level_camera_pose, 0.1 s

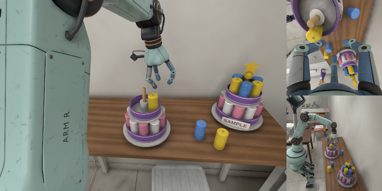R 52 302 559, 16 99 4, 73 -15 66, 52, tips 0 -34 147, 29 17 147, -30 17 147. Base. Camera 559, -4 55 84, 100 7 0
R513576390516599504573485566052t500500500i500500500m500500500 B500500500

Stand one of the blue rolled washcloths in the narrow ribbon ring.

R513583400515599499575489565054t500499500i502501500
